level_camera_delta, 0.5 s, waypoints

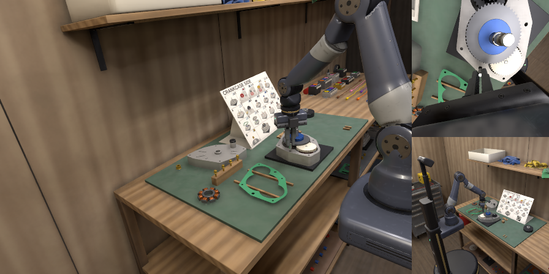R 271 476 945, 0 100 0, 100 0 4, 8. Base. Camera 581, -5 40 92, 99 13 0

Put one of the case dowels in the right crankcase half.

R500515500500500500497 B500500500
